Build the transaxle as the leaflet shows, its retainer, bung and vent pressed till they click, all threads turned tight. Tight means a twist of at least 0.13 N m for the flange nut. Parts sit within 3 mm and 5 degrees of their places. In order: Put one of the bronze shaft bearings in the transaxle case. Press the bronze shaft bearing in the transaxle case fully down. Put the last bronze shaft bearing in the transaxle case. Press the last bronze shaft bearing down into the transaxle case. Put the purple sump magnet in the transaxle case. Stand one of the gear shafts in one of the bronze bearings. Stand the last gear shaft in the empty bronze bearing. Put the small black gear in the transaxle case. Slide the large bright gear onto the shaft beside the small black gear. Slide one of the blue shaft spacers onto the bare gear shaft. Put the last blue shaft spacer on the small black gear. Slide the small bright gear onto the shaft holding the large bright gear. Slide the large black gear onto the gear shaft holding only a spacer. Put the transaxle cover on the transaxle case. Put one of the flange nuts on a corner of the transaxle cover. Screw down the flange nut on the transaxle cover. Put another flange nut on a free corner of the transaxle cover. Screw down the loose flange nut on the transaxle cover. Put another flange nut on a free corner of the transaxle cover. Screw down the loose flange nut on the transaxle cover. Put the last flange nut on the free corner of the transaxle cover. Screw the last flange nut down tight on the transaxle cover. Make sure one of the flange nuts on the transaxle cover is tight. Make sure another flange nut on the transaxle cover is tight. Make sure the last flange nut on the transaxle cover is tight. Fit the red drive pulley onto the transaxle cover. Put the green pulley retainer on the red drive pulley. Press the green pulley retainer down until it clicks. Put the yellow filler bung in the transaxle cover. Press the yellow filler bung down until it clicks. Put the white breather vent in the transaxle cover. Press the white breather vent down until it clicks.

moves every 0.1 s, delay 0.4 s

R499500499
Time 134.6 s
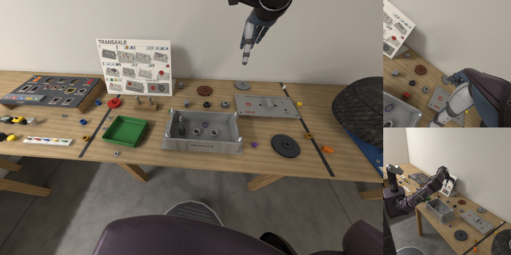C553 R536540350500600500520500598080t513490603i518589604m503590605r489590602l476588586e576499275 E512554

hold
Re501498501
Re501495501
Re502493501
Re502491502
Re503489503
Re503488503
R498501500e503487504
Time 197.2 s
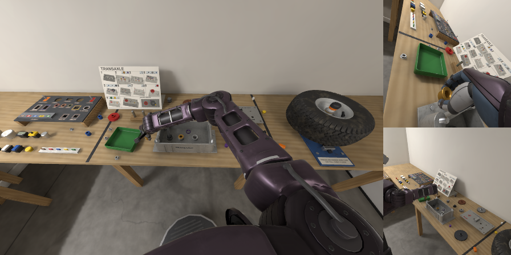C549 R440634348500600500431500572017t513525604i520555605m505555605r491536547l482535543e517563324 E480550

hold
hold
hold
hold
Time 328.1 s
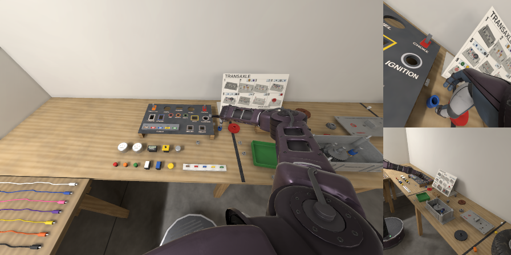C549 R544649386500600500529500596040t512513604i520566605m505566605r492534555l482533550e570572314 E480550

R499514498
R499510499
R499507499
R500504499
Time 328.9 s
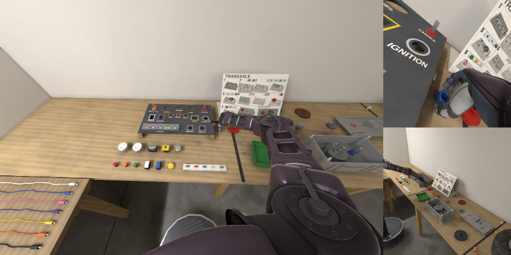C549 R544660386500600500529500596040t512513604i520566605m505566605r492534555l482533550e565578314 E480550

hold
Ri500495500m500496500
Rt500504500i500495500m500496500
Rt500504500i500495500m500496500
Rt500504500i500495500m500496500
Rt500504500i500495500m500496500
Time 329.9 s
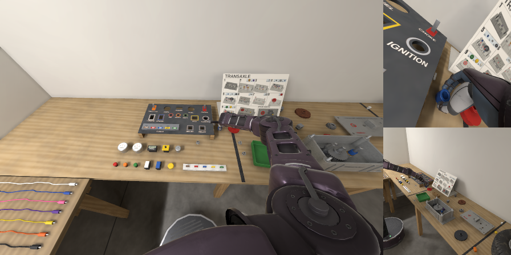C549 R545660386500600500529500596024t512521605i520557605m505559605r492534555l482533550e565579314 E480550

Rt501508499m500500499r500500497l500500498
Rm500498499
Rt500507499l500500498
Rr500500498l501500498
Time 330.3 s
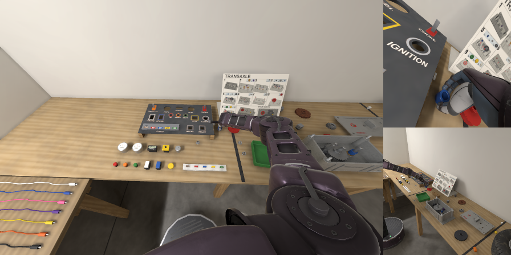C549 R545660386500600500529500596023t512520605i520556605m505556606r492534555l482533550e565579314 E480550

Ri499495499r500500498
Rt501507498r500500498l500500498
R499494499m500497499
R499485499t502508498r499501498
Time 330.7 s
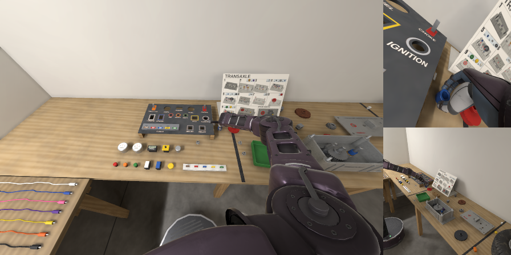C549 R545660386500600500529500596022t512522605i520556605m505557605r492534552l482533548e565579314 E480550

R500476499l500501499
R500471498
R500472498r500501499l500501499e512482500
R499477499i499494499l500501499
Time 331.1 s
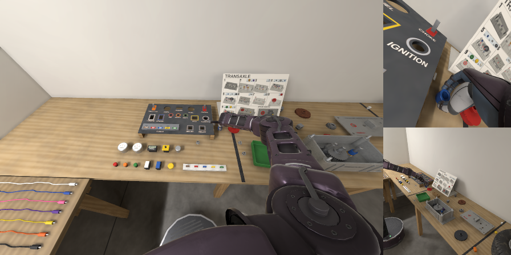C549 R544659386500600500529500596021t512522604i520556605m505557605r492534550l482533546e565578314 E480550

R499483499t501509498r500501499
R499488499
R499491499
R499494499i499494498l500500499
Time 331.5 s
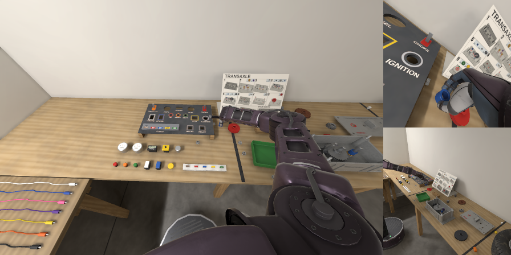C549 R545648386500600500529500596021t513522604i520556605m506556605r491535549l482534545e571572314 E480550

Rr500500499
hold
hold
B500499500
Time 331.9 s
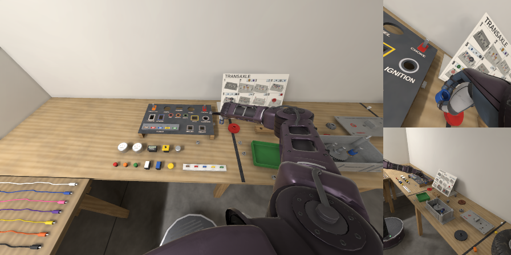C549 R544643386500600500529500596021t513522604i520556606m506556605r491536548l482535544e573569313 E480550

B499496500
B497492500
B496487500
B494483500
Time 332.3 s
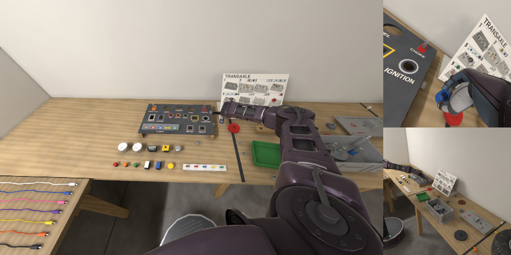C549 R545642386500600500529500596021t513522604i520555605m506556605r492536547l481535543e573569313 E480550

R501499499 B493479500
B492475500
B491472500
B489468500
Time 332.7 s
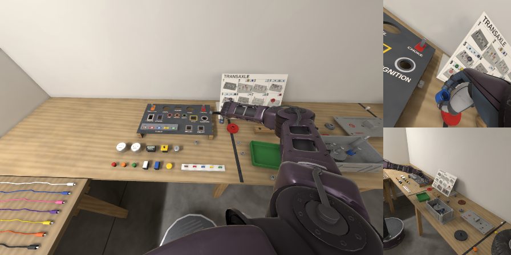C549 R545642386500600500529500596021t513522604i520555605m506556605r492536547l481535543e574569313 E480550

B488464500
B487460500
B486457500
B485454500
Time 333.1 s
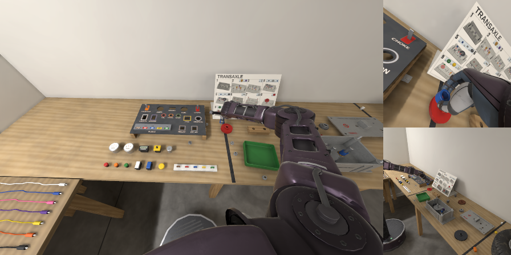C549 R545642386500600500529500596021t513522604i520555605m506556605r492536547l481535543e573569313 E480550

B484451500
B483448500
B482446500
B481444500
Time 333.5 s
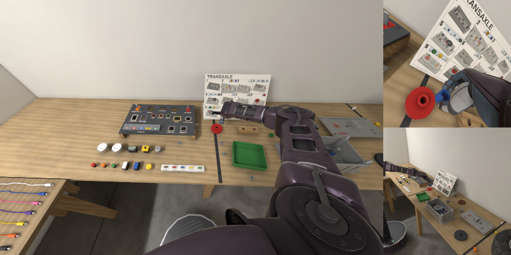C549 R545642386500600500529500596021t513522604i520555605m506556605r492536547l481535543e573569313 E480550

B481443500
B481441500
B480440500
B480439500
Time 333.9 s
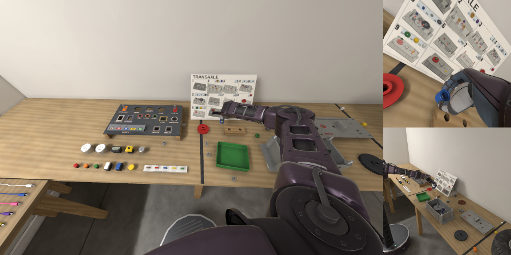C549 R545642386500600500529500596021t513522604i520555605m506556605r492536547l481535543e573569313 E480550

B479437500
B479436501
B479437501
B480436500
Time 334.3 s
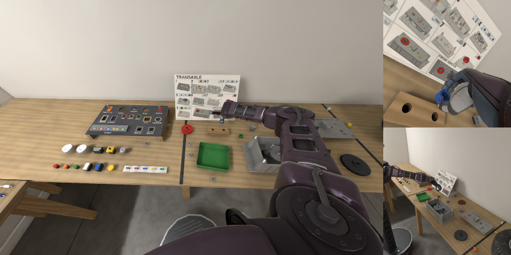C549 R545643386500600500529500596021t513522604i520555605m506556605r492536547l481535543e573569313 E480550

B479437500
B479437500
B480439500
B481440500
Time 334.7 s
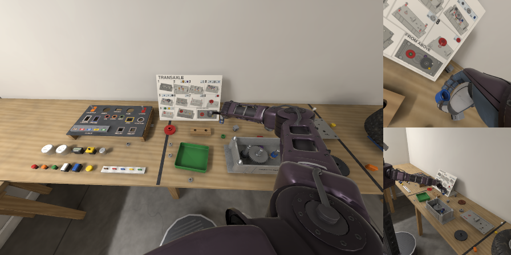C549 R544643386500600500529500596021t513522604i520555605m506556605r492536547l481535543e572569313 E480550

B480441500
B481443500
B482445500
B483447500
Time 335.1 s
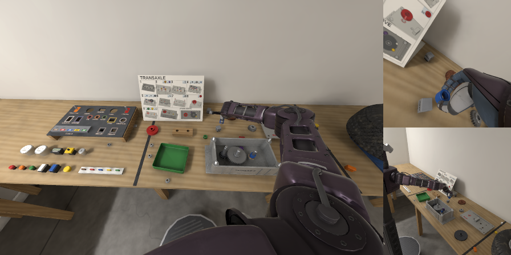C549 R544642386500600500529500596021t513522604i520555605m506556605r492536547l481535543e572569313 E480550

B483450500
B484453500
B485455500
B487458500
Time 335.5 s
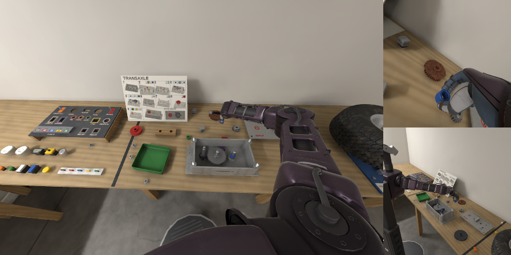C549 R544642386500600500529500596021t513522604i520555605m506556605r492536547l481535543e572569313 E480550

B488461500
B488465500
B489469500
B491473500
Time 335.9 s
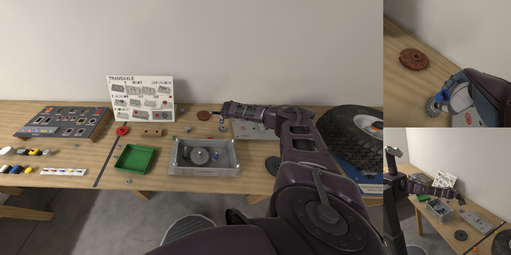C549 R544642386500600500529500596021t513522604i520555605m506556605r492536547l481535543e572569313 E480550

B493476500
B494480500
B495485500
B496489500
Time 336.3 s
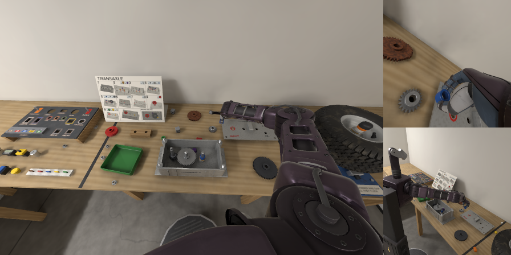C549 R544643386500600500529500596021t513522604i520555605m506556605r492536547l481535543e572569313 E480550

B498493500
hold
hold
hold
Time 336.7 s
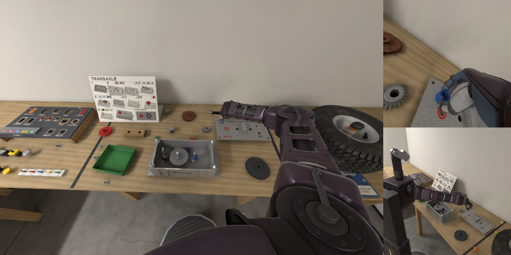C549 R544643386500600500529500596021t513522604i520555605m506556605r492536547l481535543e572569313 E480550

hold
hold
R491496492500497500500
R479493485500493500500
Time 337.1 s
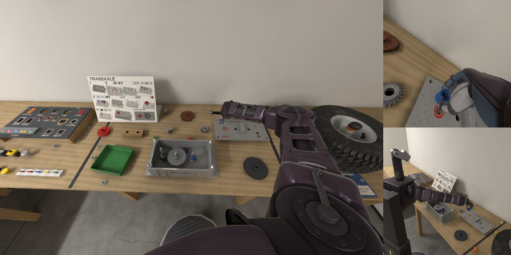C549 R544642386500600500529500596021t513522604i520555605m506556605r492536547l481535543e572569313 E480550

R467490478500489500500
R460488472500486500500
R456487469500484500500
R455486469500484500500e499495502
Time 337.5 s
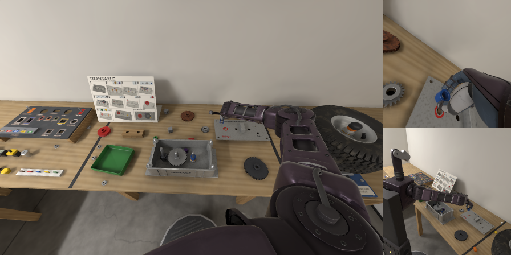C549 R543642385500600500527500596021t513522604i520555605m506556605r492536547l481535543e573568313 E480550

R455486469500484500500e496495504
R455486469500484500500e494496505
R456487469499484500500e491498506
R455487469499484501500e489498507
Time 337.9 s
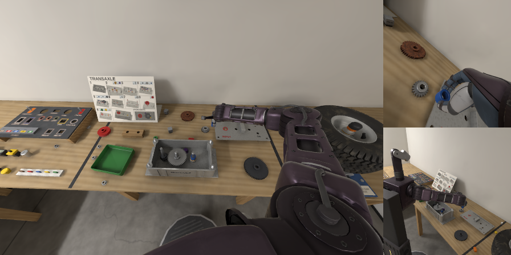C549 R528638375500600500508500600021t513522604i520555605m506556605r492536547l481535543e575567312 E480550

R455487469499484501500e485497509
R454487469500484500500
R454486469500484500500
R455487469500484500500
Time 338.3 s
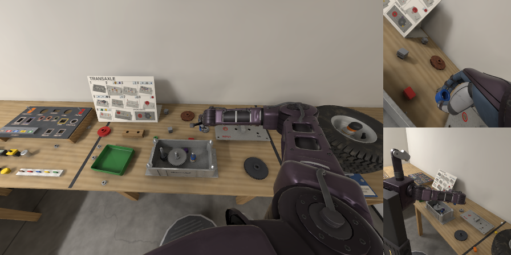C549 R509632362500600501485500599021t513522604i520555605m506556605r492536547l481535543e572565314 E480550

R456487469500484500500
R456487469500484500500e472495511
R458487471499485500500
R462489474499486500500
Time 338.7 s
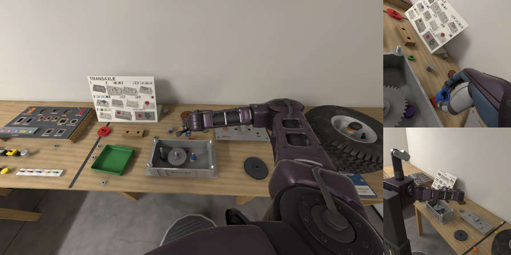C549 R490626349500600500462500592021t513522604i520555605m506556605r492536547l481535543e564565319 E480550

R470493478500489500500
R476497483500491501500
R486502490500495501500
R494506494500498500500
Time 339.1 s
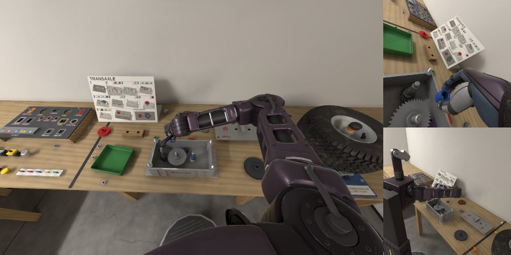C549 R472621336500600500442500581021t513522604i520555605m506556605r492536547l481535543e552564323 E480550

R498506497
R498504499
hold
hold
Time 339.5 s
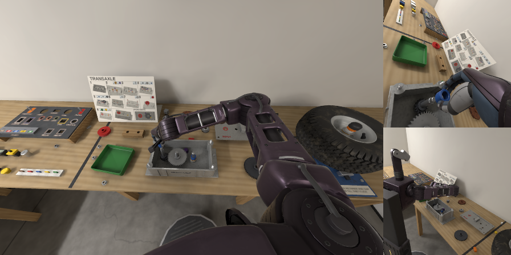C549 R462620329500600500432500573021t513522604i520555605m506556605r492536547l481535543e545565325 E480550

hold
hold
hold
hold
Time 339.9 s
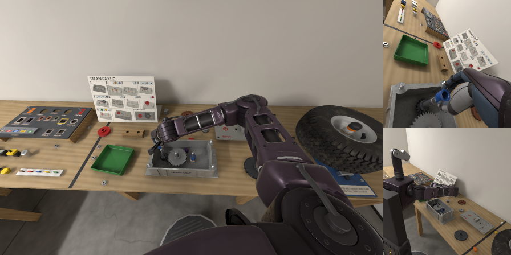C549 R461622329500600500431500573021t513522604i520555605m506556605r492536547l481535543e544566324 E480550

R500506499500500501500
R500511499499500502500
R500512499
R500509499
R499507499
R499505499
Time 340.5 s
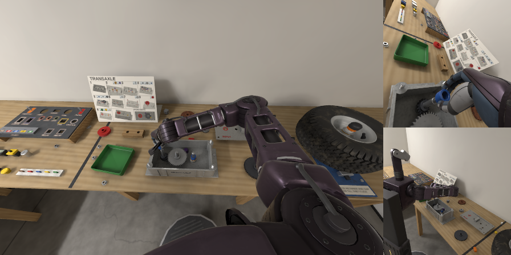C549 R461623329499600500431500573021t513522604i520555605m506556605r492536547l481535543e544567324 E480550

hold
hold
hold
R499509499e499504499
